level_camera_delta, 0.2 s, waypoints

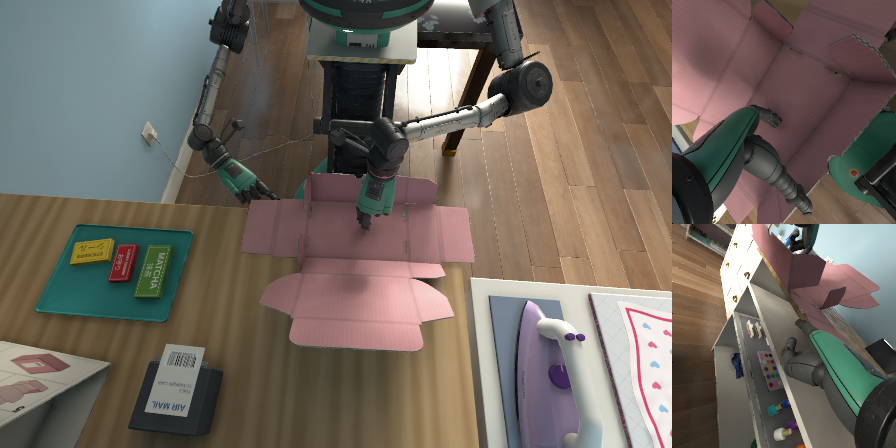R -231 819 521, 22 96 -19, 72 -29 -63, 0, tips 31 83 87, 26 144 97, 6 41 64, -10 38 59, -24 37 54. L 74 707 444, 18 88 43, 34 -47 81, 96, tips 17 31 114, 17 -105 123, 4 -105 126, -10 -38 59, -26 -36 54. Base. Camera 1551, -2 88 47, 100 2 0

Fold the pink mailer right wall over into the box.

R510490481500496501500t500500500i500500500m500499500r500499501l500499501 L503509505505500498500t500501500i500499500m499493500r500500500l500500500 B500500500
